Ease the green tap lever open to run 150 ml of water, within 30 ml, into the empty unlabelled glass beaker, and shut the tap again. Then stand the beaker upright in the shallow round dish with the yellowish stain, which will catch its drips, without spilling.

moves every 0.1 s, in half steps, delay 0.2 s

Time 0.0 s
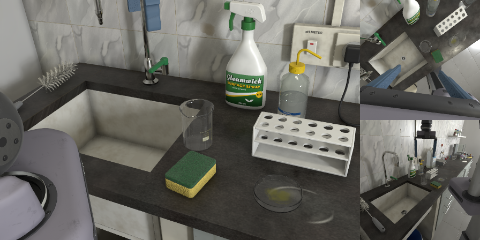C533 R478552414500600500534500406128e451480343

hold
R504508500502498499500
R511522500501496497493
R521542499502492495500
R530562499505486490494
R539576500506482487500
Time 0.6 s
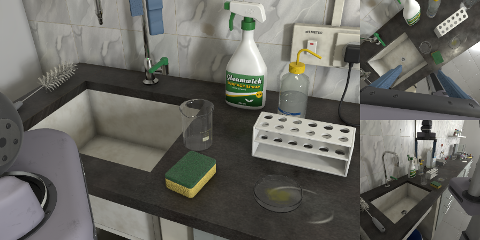C533 R480556414502600501537500407121e451479343

R542584499508482486494
R545590500508480486500
R545592500508480486496
R543586501508482486500
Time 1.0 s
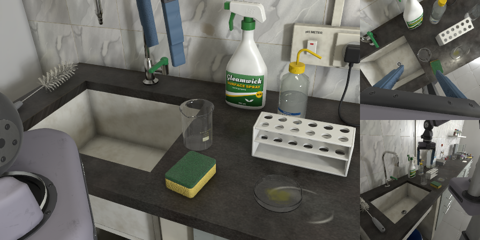C533 R489574414511599507549501413109e452480343

R539578500507484489500
R530562501505486490500
R522544500505490492500
R513526501504494494500
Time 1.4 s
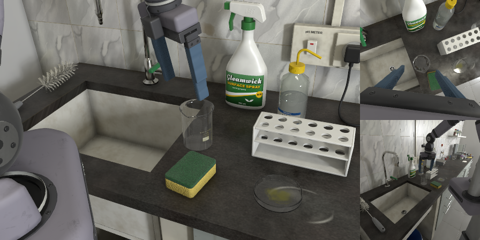C533 R497591415517598513560500420105e455482347

R504510500502498499497
hold
R500498500500500500500
hold
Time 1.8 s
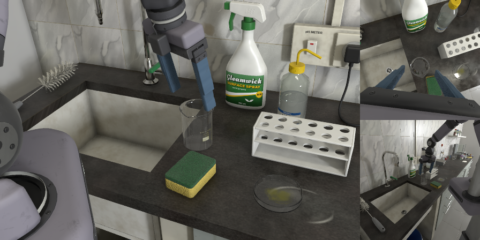C533 R498595415519597515562500422102e456482348

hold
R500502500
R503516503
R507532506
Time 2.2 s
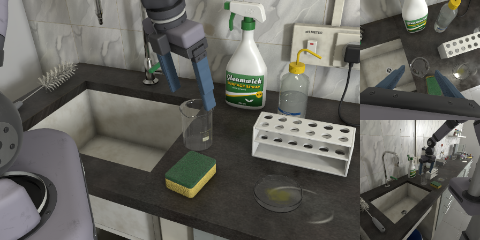C533 R498594415519597515562500422102e456482348

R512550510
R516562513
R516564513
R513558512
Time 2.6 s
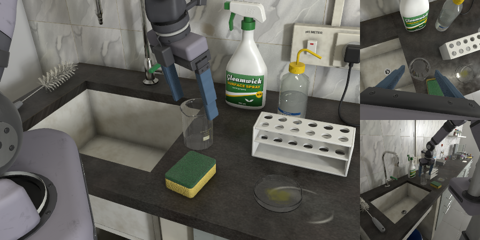C533 R501604417519597515562500422102e460486355

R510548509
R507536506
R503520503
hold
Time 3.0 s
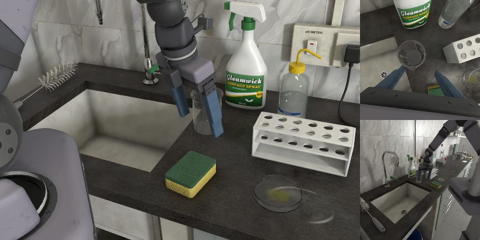C533 R503615419519597515562500422102e464491361

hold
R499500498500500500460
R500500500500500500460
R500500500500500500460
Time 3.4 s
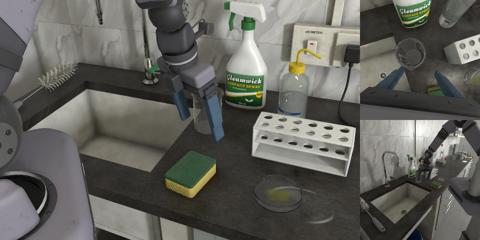C533 R503616419519597515562500422084e465492362

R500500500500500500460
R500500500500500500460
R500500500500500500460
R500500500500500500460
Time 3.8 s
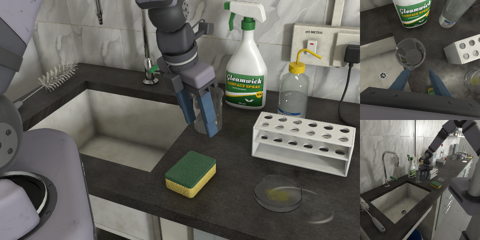C533 R503616419519597515562500422044e465492362

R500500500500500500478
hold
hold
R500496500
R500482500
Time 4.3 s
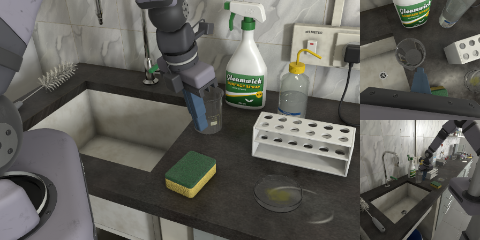C533 R503616419519597515562500422000e465492362

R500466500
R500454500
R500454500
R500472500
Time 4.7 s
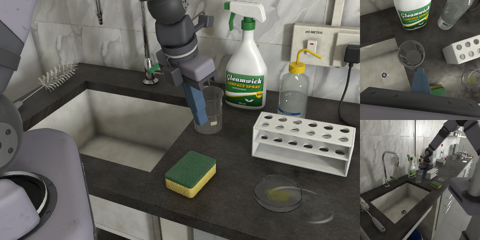C533 R503609419519597515562500422000e463489358

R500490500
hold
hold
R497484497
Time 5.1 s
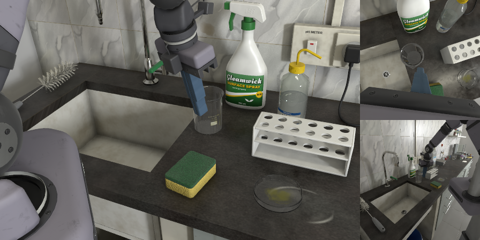C533 R503606419519597515562500422000e462488357

R495466498500500500528
R496452506
R501448521500498500540
R512464543500498500540
R519484555500498500540
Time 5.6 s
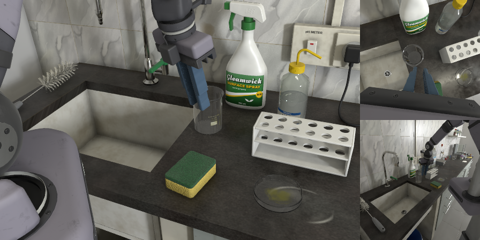C533 R502598419519597515562500422042e459485353

R518498549498498501534
R513500534
R506500517
R502498506502500499500
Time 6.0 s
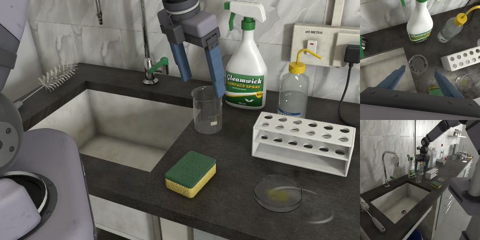C533 R506595430518597515563500423102e462490360

R500500500
hold
R500502500
R503514503
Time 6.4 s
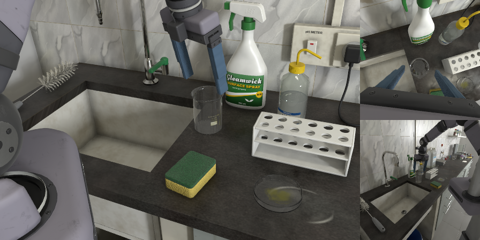C533 R506595431518597515563500423102e462490360

R507530506
R510550509
R511564513
R511566513
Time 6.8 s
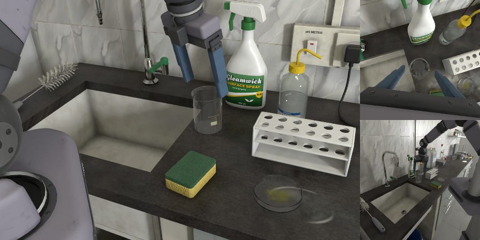C533 R507599432518597515563500423102e464493363

R511558511
R510546509
R507536506
R503520503
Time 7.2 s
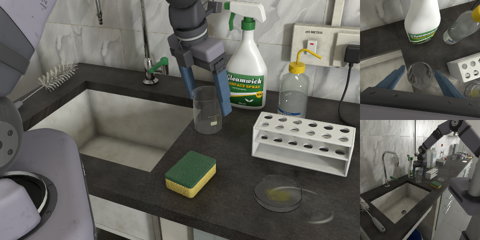C533 R509612434518597515563500423102e468499369

hold
hold
R500500500500500500460
R500500500500500500460
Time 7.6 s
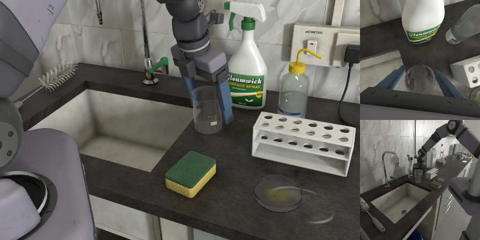C533 R510616435519597515563500423102e468501370

R500500500500500500460
R500500500500500500490
R500496500500500500490
R500482500500500500490
R500466500
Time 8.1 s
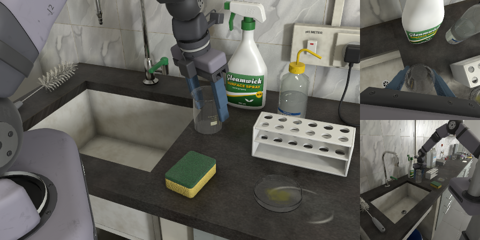C533 R510616435518597516563500423073e468501370

R499454498
R500452500
R500468500
hold
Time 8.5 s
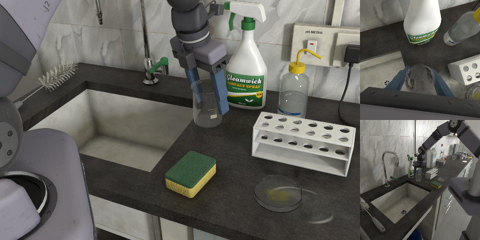C533 R510608435519597516563500423073e467497367

hold
hold
R480502503500496500500
R456504508500492500500
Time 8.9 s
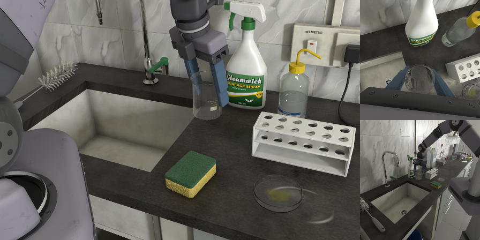C533 R510606435518597516563500423073e466496366

R430506512500488500500
R412510516500484500500
R403520520500482500500
R400530523500480500500
